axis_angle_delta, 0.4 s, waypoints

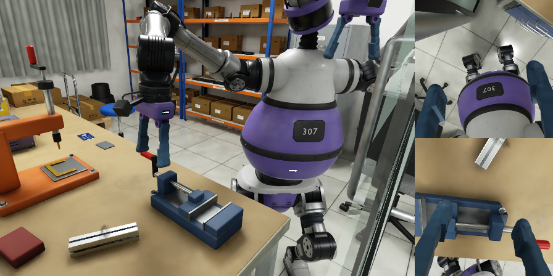R 496 -513 189, 4 -9 -100, -79 -61 2, 76. L 375 -32 394, 0 0 -100, 0 -100 0, 100. Camera 1029 -427 445, -92 6 -38, 6 100 2

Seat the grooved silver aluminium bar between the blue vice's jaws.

right position: 4.7 -4.1 -6.6; rotation: -0.09 -0.13 -0.99 16.7; gripper: 7.1
left position: 0.0 0.0 0.0; rotation: 0.02 1.00 0.00 0.1
